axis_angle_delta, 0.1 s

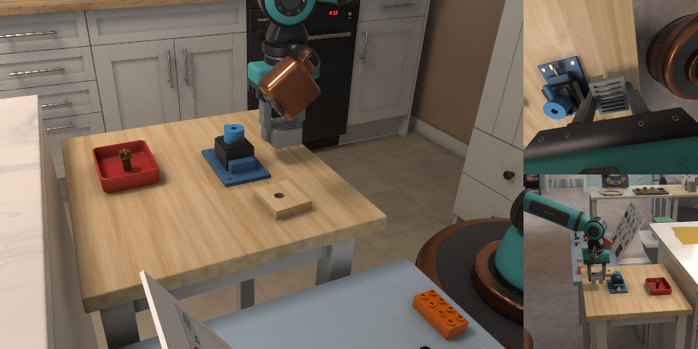R 637 -144 50, 0 0 -100, -100 -6 0, 49. Camera 927 533 378, -31 -82 -49, -94 35 1

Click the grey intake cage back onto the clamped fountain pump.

position: 2.6 0.1 3.7; gripper: 3.4
